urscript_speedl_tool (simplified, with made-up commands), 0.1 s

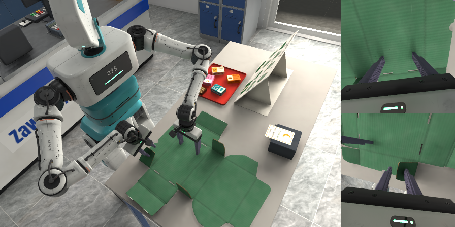R -215 977 623, 19 96 23, -60 29 -74, 40. L -27 1023 657, 0 100 0, -77 0 64, 90. Base. Camera 1818, -9 75 65, 99 12 0

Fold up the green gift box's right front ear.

right: speedl(in_tool([-0.001, -0.002, 0.107, 0.05, 0.00, 0.00]), a=5)
right: rq_move(175)
left: speedl(in_tool([0.000, 0.000, 0.000, 0.00, 0.00, 0.00]), a=5)
left: rq_move(76)
set_base([0.000, 0.000, 0.00])
